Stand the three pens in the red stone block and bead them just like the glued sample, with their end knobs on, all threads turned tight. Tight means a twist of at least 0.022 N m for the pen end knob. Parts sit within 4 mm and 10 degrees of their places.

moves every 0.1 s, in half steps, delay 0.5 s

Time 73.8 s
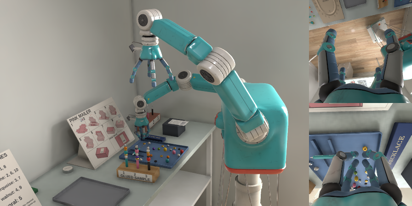C518 R471703725503600498597497525020t500483623i516500623m500516623r484500623e537623732 L493575560499600500487499599126t500573623i573500623m500427623r427500623e547557525

R490494461489562496500e497496495
R492496461488562498500
R494494462487564500500
R494494462487562500500
R493494464489558501500
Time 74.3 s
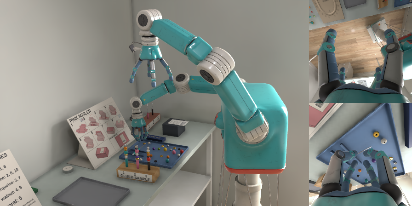C518 R468703715507599486594489469024t500481623i519500623m500519623r481500623e533625726 L493575560499600500487499599126t500573623i573500623m500427623r427500623e547557525

R494494468491552503500
R497494478492538504500
R500496487496524501500
hold
R501498496
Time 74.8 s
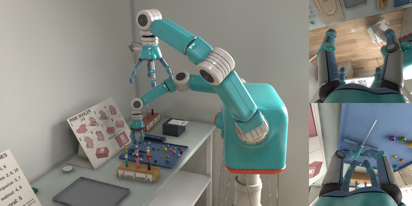C518 R465702704497596473562481424024t500481623i519500623m500519623r481500623e533622727 L493575560499600500487499599126t500573623i573500623m500427623r427500623e547558525

R501498498499500502500
hold
hold
hold
hold
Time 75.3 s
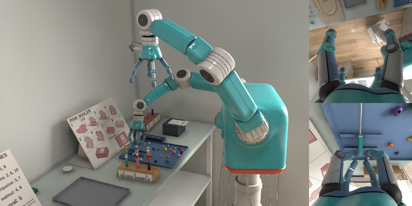C518 R464701698487595471536477410024t500481623i519500623m500519623r481500623e535619729 L493575560499600500487499599126t500573623i573500623m500427623r427500623e547558525

R502512501500502500500
R502526501
R502534501500502500500
R502536501
R502534501
R502526501t500504500i496500500m500496500r503500500
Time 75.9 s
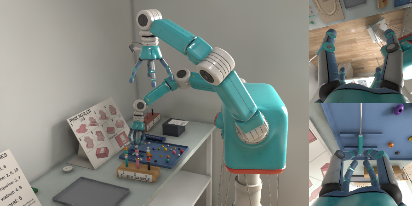C518 R463701698486594470537477410024t500481623i519500623m500519623r481500623e535619729 L493576560499600500487499599126t500573623i573500623m500427623r427500623e547558525

R503512499t500505500i495500500m500495500r504500500
Rt500505500i495500500m500495500r504500500
Rt500501500i499500500m500494500r505500500
Rm500494499r505500500
Rt500502499i498500499m500498499r501500500
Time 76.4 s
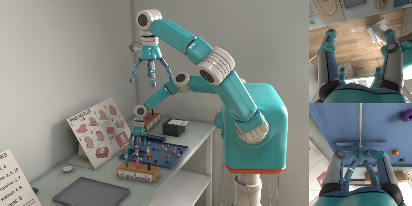C518 R464711698486594470535477409024t500481623i519500623m500519623r481500623e534626728 L493576560499600500487499599126t500573623i573500623m500427623r427500623e547558525

Rt500507497i491500496m500494496r505500497
Rt500510495i486500493m500489493r510500494
Rt500512494i483500491m500484491r514500492
R502498501i485500493
Ri486500493
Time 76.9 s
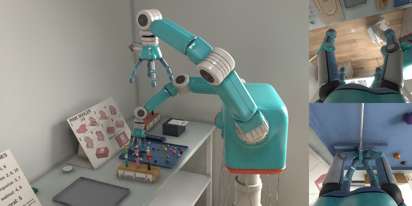C518 R464712698486594470535477409016t500484624i517500624m500514624r486500624e533627727 L493576560499600500487499599126t500573623i573500623m500427623r427500623e547558525

Rr514500492
hold
hold
hold
hold
